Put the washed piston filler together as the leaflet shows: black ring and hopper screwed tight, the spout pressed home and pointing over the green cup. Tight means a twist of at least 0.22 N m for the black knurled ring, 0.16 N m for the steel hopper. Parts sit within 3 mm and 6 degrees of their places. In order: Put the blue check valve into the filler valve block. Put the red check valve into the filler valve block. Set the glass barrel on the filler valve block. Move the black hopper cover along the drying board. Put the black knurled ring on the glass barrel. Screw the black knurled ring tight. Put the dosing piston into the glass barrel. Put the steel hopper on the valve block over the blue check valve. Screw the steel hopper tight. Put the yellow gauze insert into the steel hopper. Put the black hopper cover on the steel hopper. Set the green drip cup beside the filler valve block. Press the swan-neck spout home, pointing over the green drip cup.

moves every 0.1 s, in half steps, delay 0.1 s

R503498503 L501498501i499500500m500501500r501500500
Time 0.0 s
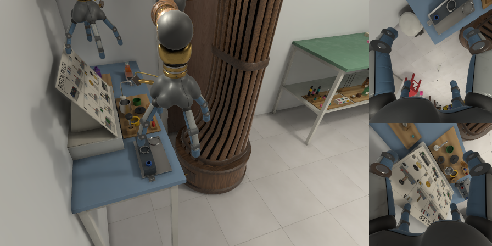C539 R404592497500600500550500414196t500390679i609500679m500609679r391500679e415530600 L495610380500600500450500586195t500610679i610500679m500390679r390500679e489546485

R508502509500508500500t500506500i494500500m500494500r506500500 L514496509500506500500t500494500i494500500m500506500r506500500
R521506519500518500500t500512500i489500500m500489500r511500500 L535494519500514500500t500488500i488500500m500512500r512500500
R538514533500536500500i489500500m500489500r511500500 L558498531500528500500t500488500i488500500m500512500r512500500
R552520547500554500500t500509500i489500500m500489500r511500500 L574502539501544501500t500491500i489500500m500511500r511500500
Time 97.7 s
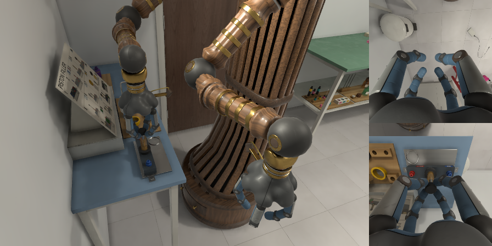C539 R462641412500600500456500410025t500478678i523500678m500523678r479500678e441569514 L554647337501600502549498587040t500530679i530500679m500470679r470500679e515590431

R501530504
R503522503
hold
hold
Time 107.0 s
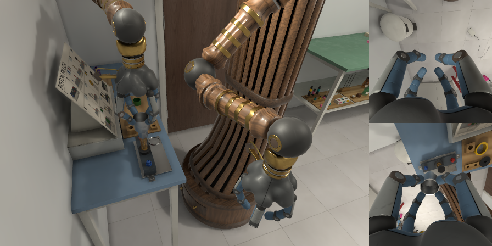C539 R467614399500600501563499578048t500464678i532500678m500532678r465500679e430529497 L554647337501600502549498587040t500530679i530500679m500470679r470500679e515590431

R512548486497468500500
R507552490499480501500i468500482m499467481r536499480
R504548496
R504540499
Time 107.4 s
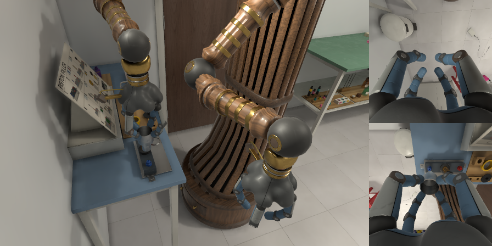C539 R469624395500600501544499590048t500464678i532500678m500532678r465500679e435533492 L554647337501600502549498587040t500530679i530500679m500470679r470500679e515590432

R503528503
R501516504499500499500
R500504503e500500500
hold
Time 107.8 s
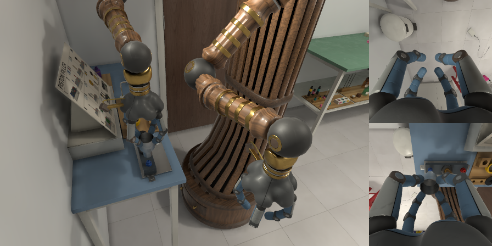C539 R469631395500600500543499590048t500464678i532500678m500532678r465500679e436537491 L554647337501600502549498587040t500530679i530500679m500470679r470500679e515590432

hold
hold
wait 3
R500496506
hold
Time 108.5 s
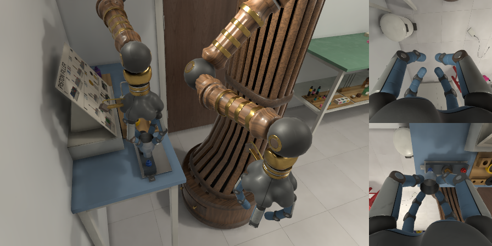C539 R469631395500600500543500590048t500464678i532500678m500532678r465500679e436537491 L554647337501600502549498587040t500530679i530500679m500470679r470500679e515590431

hold
hold
R500512503
R499528504499500501500
R499534504497500500500
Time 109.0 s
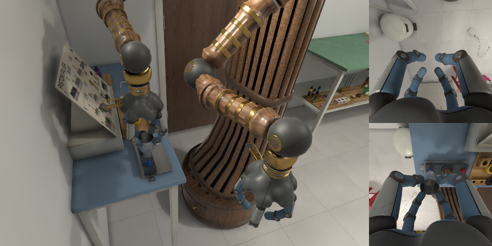C539 R469632395500600500543500590048t500464678i532500678m500532678r465500679e436537491 L554647337501600502549498587040t500530679i530500679m500470679r470500679e515590431

R500532503
R500526503
R500520503
R501520504t500526486i469501483r536499479
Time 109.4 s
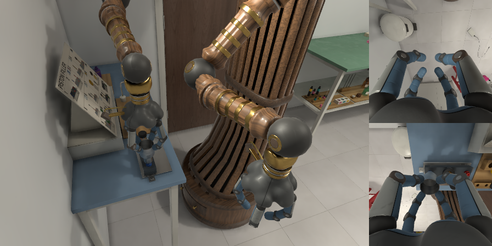C539 R469639395501600499543500590048t500464678i532500678m500532678r465500679e437542492 L554647337501600502549498587040t500530679i530500679m500470679r470500679e515590431

R501518504
R500510503
hold
hold
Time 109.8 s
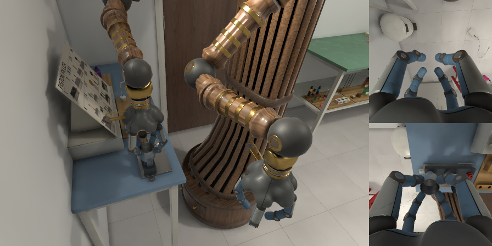C539 R469644395501600499543501590048t500465678i532501678m500532678r466501678e438544492 L554647337501600502549498587040t500530679i530500679m500470679r470500679e515590431

R500502503t500513494i483500492m499482492r519499491
R500498503t500501500i499500500m500499500r501500500
Rt500499500i501500500m500501500r499500500e500494497
Rt500499500i501500500m500501500r499500500
Rt500498499i502500499m500501499r499500499
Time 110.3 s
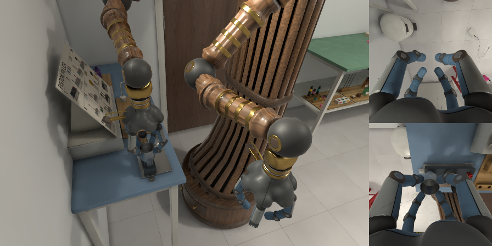C539 R469643395501600499543501590051t500463679i534501679m500534679r464501679e438543492 L554647337501600502549498587040t500530679i530500679m500470679r470500679e515590431

R501496504t500498500i502500500m500502500r498500500
R501482501t500494500i508500500m500509500r494499500
R501468499501500501500
R500476500i506499500m500506500r496499500
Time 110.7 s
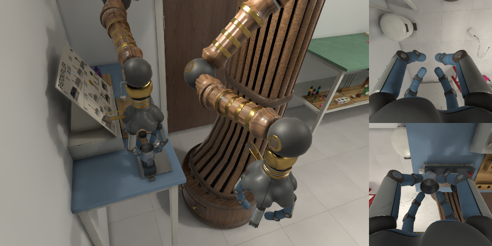C539 R469642395500600499543501590057t500460678i537501678m500537679r461501679e438542491 L554647337501600502549498587040t500530679i530500679m500470679r470500679e515590431

Rt500500501
hold
hold
Rt500503500i498500501m500497500r503500500
Rt500508500i493500501m500492500r508500500
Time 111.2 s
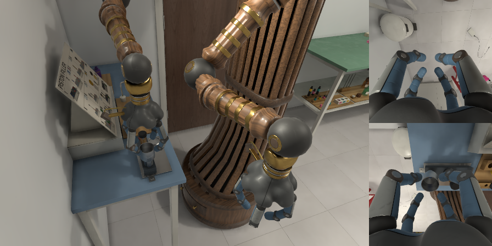C539 R469639395500600500543500590066t500457679i543500678m500543679r457500679e438541491 L554647337501600502549498587040t500530679i530500679m500470679r470500679e515590431

Rt500513500i489500500m500488500r512500500
Rt500509500m500492500r509500500
Rt500510496i485500494m500486495r514500495
Rt500503500i498500500m500498500r502500500
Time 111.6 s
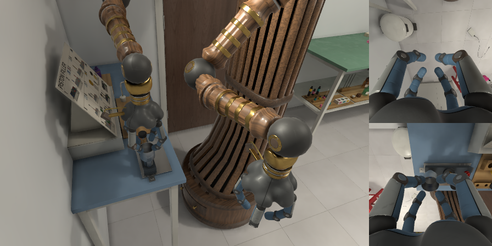C539 R469639395500600500543500590045t500468679i534500679m500533679r467500679e438541491 L554647337501600502549498587040t500530679i530500679m500470679r470500679e515590431

Rt500503499i496500499m500496499r504500499
Rt500513494i483500492m500483491r518500491
Rt500499500i501500501m500500501r500500501
Rt500503499i495500498m500495498r505500498
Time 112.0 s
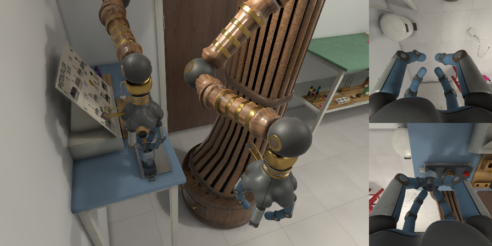C539 R469639395500600500543500590022t500479675i521500674m500520674r480500674e438541491 L554647337501600502549498587040t500530679i530500679m500470679r470500679e515590431

Rt500492505i510500506m500510506r489500506
R501504501t500496502
R501512501r494500503
R501516504
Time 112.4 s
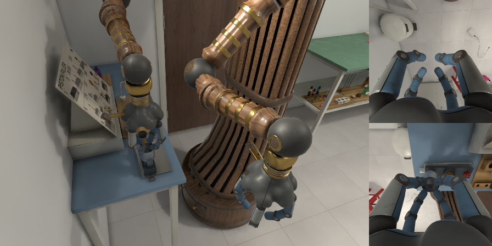C539 R469640395500600500543500590035t500472679i528500678m500527678r473500678e438541491 L554647337501600502549498587040t500530679i530500679m500470679r470500679e515590431

R501516504500504500500
R501516504500528500500
R503516503500554500500m501503501r498499501e507518502
R503514503499574499500i503500502e506522506
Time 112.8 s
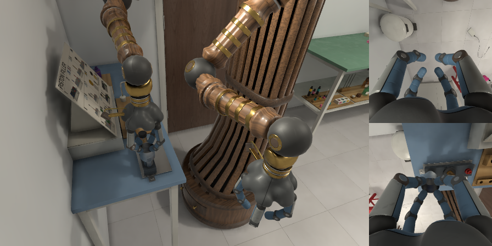C539 R468641395499600500556500583036t500472678i527500677m500527678r473501678e439543491 L554647337501600502549498587040t500530679i530500679m500470679r470500679e515590431

R504514504499588499500r497498502e507528507
R504514504499594499500i504500503m500504502e510532507
R504514501499596499500r496498502e511534506
R503514503499596499500i504501503r495498502e510534510
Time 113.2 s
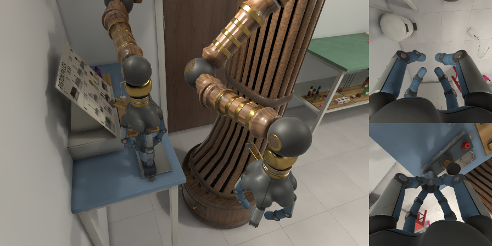C539 R468641395500600501595500530036t500472678i527500677m500527678r474501678e440546492 L554647337501600502549498587040t500530679i530500679m500470679r470500679e515590431

R503514503497598500500i505501503e511536509
R504514501499600501500i505501503m500505502r494498502e513536510
R503514500499600501500i505500504m500505503e514536509
R501514501497598500500r493499503e514536509
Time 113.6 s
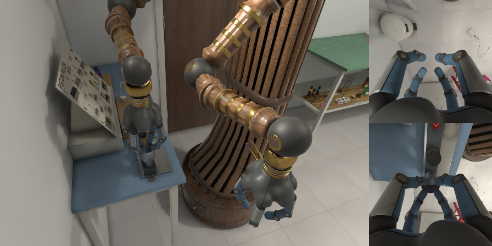C539 R469641395500600501594500466036t500472678i527500677m500527678r474500678e441552493 L554647337501600502549498587040t500530679i530500679m500470679r470500679e515590431

R501514501497598500500i506501504m499506503r492499503e515536510
R501516501499600501500i506501504m499507503e518538510
R501516501499600504500r492500503e520538509
R500516503499600504500i507502504m499508503e520538509
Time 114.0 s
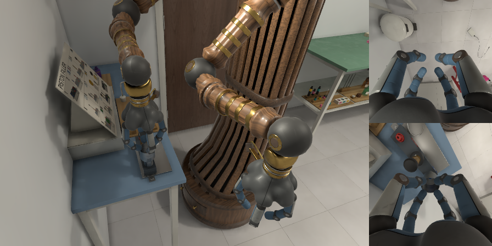C539 R469641395501600501537500407035t500472678i527499678m500526678r473499678e444558495 L554646337501600502549498587040t500530679i530500679m500470679r470500679e515590431

R499516501499600501500m499509503r492501503e521538507
R499516501499600501500r492501503e523536506
R497516503500600503500i509503504m500510503e524536505
R499516504500600503500i509503505r491501504e525536503
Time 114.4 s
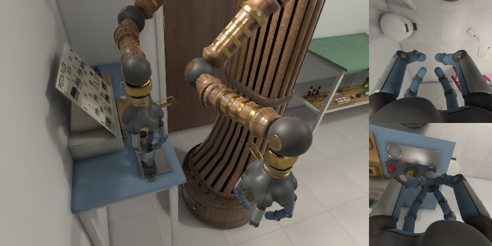C539 R469641395501600500462500407035t500472678i527499678m500527678r472499678e448565497 L554646337501600502549498587040t500530679i530500679m500470679r470500679e515590431

R499516504501600501500i510503505m500510504r491502504e528536503
R497516503501602501500m500510504e530536502
R499516504501604501500i511503505e531536500
R499516504501604501500r491501504e534536500
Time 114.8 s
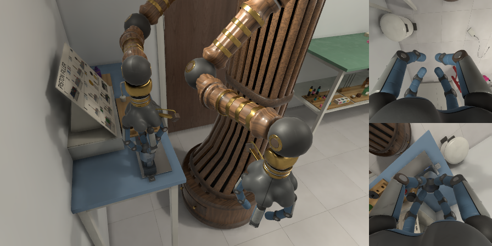C539 R469641394501600499413501451036t500472678i526500678m500528678r472500678e453573498 L554647337501600502549498587040t500530679i530500679m500470679r470500679e515590431

R497516506501604501500i512503505m500510504r490501504e534534500
R497516506501604501500e535532499
R498516507501604501500i513503505e535530499
R498516507503604500500m501511504r490500504e537530498
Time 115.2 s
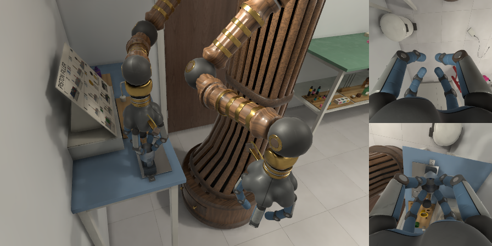C539 R469641394500600499407501537037t500472678i526500678m500528679r472501679e459580498 L554647337501600502549498587040t500530679i530500679m500470679r470500679e515590431

R498516507503604500500i514502505e535528496
R500516508503592500500e531524498
R500516508503574500500i515502505r489499504e527520499
R501516507501544501500e518512499
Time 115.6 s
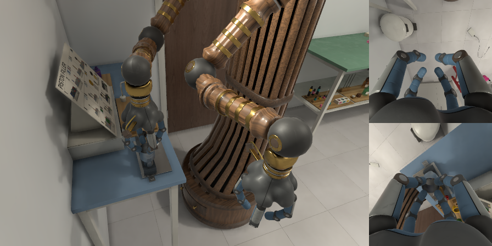C539 R469641394500600499455501589037t500472678i527500678m500528679r472501679e466585498 L554647337501600502549498587040t500530679i530500679m500470679r470500679e515590431

R503516509500516500500i515502505
R501516507501504499500i515502505
hold
Rr488499504
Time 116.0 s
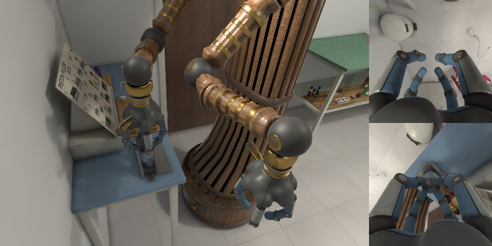C539 R469641394499600499467500594037t500472678i528501678m500528679r473500679e468586498 L554647337501600502549498587040t500530679i530500679m500470679r470500679e515590432

Ri515501505m501511504r487499504
R500506508
R503492509501498499500
R503488509501482499500i498499499m501512504
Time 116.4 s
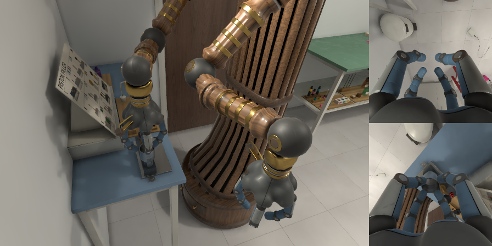C539 R468641394500600500467500594038t500472678i539501683m500530679r470499679e468586498 L554647337501600502549498587040t500530679i530500679m500470679r470500679e515590431

R503492506500458500500i490499496m500501500r498500500
R500496503500432500500i488499496m499493497r508501497e473478498
R500498503500408500500m499491497r510501497
R499498501500398500500m500493498e463468499
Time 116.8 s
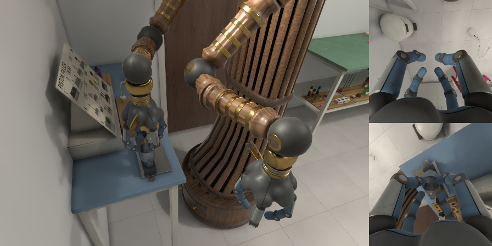C539 R469639395499600500432499574043t500472678i531501680m500534680r465500680e465584498 L554646337501600502549498587040t500530679i530500679m500470679r470500679e515590432

R500498503499396499500m500496499r504500499
R500498503500396497500
R500498503501398499500e469466494
R500498503500400500500
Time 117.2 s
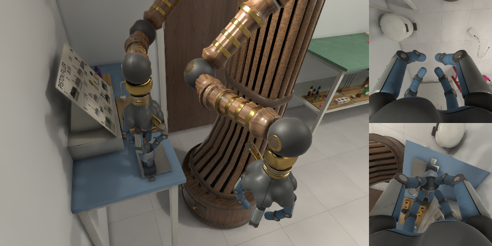C539 R469639395500600500401500512038t500472678i529500679m500529679r471500679e458578498 L554647337501600502549498587040t500530679i530500679m500470679r470500679e515590431

R500498503500402500500e472466497
R500498503499402499500
R500498503501400499500e475464494
R503498503501400499500
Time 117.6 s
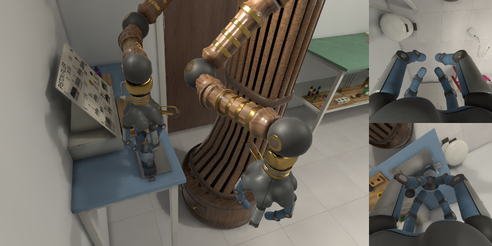C539 R469640395500600500426500432038t500472678i529500679m500529679r471500679e452571498 L554647337501600502549498587040t500530679i530500679m500470679r470500679e515590431

R501498501500400500500e477464491
R500498503500400500500
R500496503501400499500
R500498503501402499500e485468493
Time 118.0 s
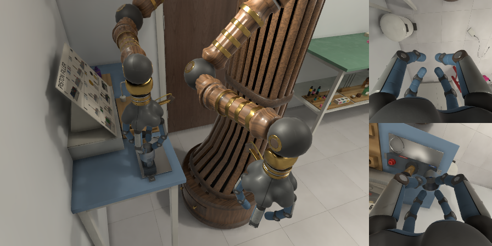C539 R469639395499600500495500400038t500472678i529500679m500529679r471500679e446564497 L554647337501600502549498587040t500530679i530500679m500470679r470500679e515590431

R500498503499404499500
R500498503499404499500e486468491
R501498504500404500500
R501496501500406500500
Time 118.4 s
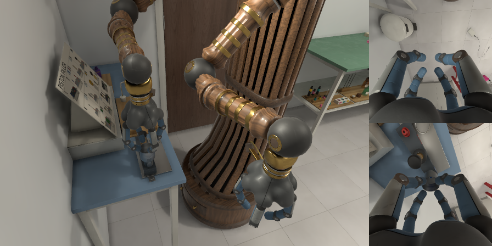C539 R468639395500600500564500424038t500472678i529500679m500529679r471500679e443557495 L554647337501600502549498587040t500530679i530500679m500470679r470500679e515590431

R503498503500406500500e490472490
R500498503500404500500
R500498503500404500500
R501498504500406500500e495476489
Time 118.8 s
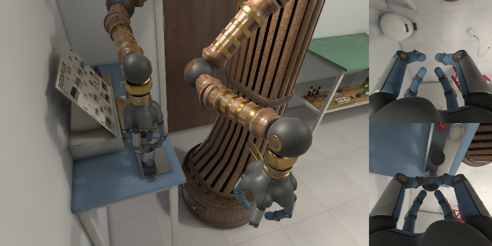C539 R469639395500600500599500487038t500472678i529500679m500529679r471500679e440550494 L554647337501600502549498587040t500530679i530500679m500470679r470500679e515590431

R500498503500406500500
R500498503500404500500
R500498503500404500500e496476490
R501498501500406500500
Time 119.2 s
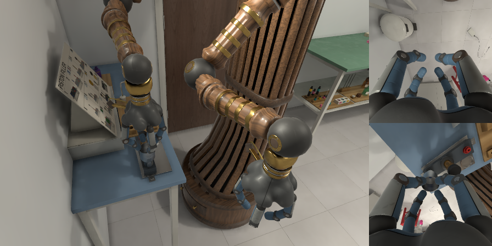C539 R469640395500600500582500557038t500472678i529500679m500529679r471500679e439546492 L554647337501600502549498587040t500530679i530500679m500470679r470500679e515590431

R500498503500406500500
R503498503499404499500e495462486
R501498504500406500500e495424469
R500496503500422500500e498436475
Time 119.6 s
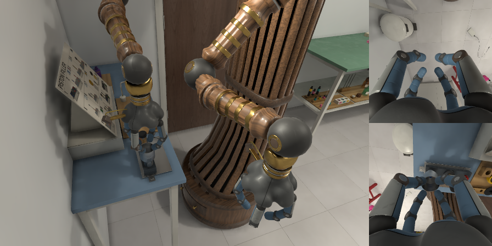C539 R469640395500600500523500597038t500472678i529500679m500529679r471500679e438539490 L554647337501600502549498587040t500530679i530500679m500470679r470500679e515591431

R500496503500442500500
R500498503500466500500
hold
hold
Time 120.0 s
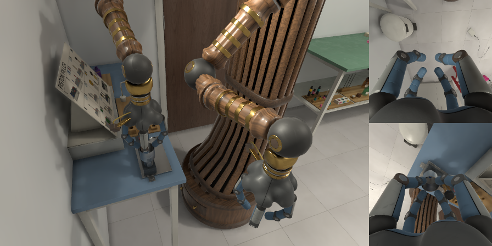C539 R469639395499600500485500599038t500472678i529500679m500529679r471500679e437530486 L554647337501600502549498587040t500530679i530500679m500470679r470500679e515591431

hold
R503506503
R503512503
R500514503
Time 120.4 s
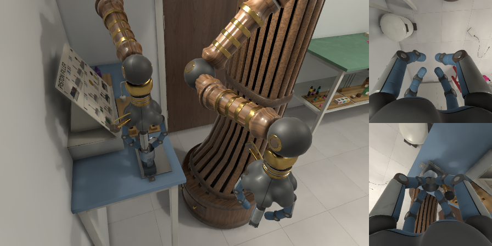C539 R469641395500600500486500599038t500472678i529500679m500529679r471500679e437531486 L554647337501600502549498587040t500530679i530500679m500470679r470500679e515590431

R500512503499504499500
R500512503500522500500e506508497
R500512503500546500500e504514501
R501514501500570500500t500499501i499500500e507562521
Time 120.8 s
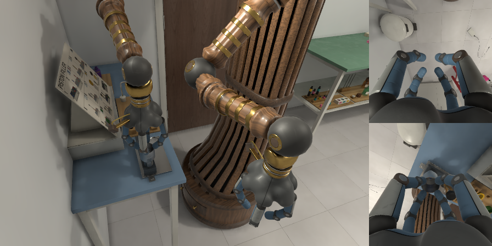C539 R469641395500600500493500600038t500472678i529500679m500529679r471500679e438531486 L554646337501600502549498587040t500530679i530500679m500470679r470500679e515590431

R500512503500588500500e509586530
R499512504499596501500i499499500r501499500e510562521
R501512504499598501500e508538511
R501514504499598501500e508530509
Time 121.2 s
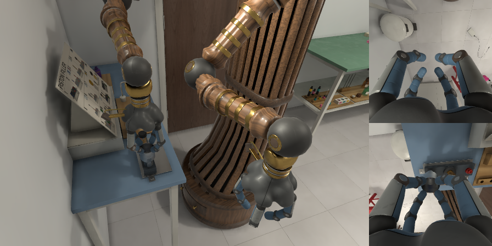C539 R469641395500600500560500580038t500472679i529500679m500529679r471501679e439543490 L554647337501600502549498587040t500530679i530500679m500470679r470500679e515590431

R500512503499598501500m499499500e510530507
R500512503500598500500i498500500r502499500e511532506
R500512503500596500500e511532506
R500512503500596500500e513532507
